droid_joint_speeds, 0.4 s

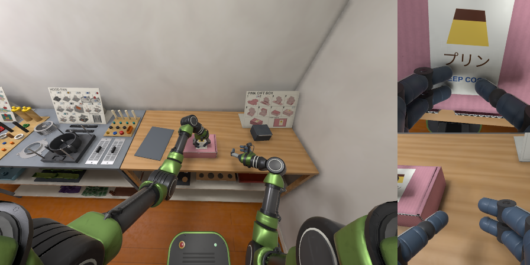R joints 21 -6 121 63 -89 50, 558 -230 175, 83 17 -53, 20 -98 0, 32, tips 0 -25 145, 12 24 146, -12 24 146. L joints -17 35 68 38 -89 109, 651 -18 90, 3 0 -100, -1 -100 0, 24, tips 0 21 144, 12 -20 145, -12 -20 145. Torso joints 637. Base. Head 0 48. Camera 112 -1 822, 67 0 -74, 0 -100 0

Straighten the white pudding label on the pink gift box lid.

[0.00, 0.00, 0.00, 0.00, 0.00, 0.00, 0.74, 0.000, 0.000, 0.000, 0.000, 0.000, 0.000, 0.000, 0.000, 0.000, -0.03, 0.03, -0.05, -0.01, 0.03, 0.01, 0.96, 0.000, -0.021, -0.005, 0.000, 0.019, -0.004, 0.000, 0.018, -0.003, 0.000, 0.000, 0.000, 0.000, 0.00, 0.00]
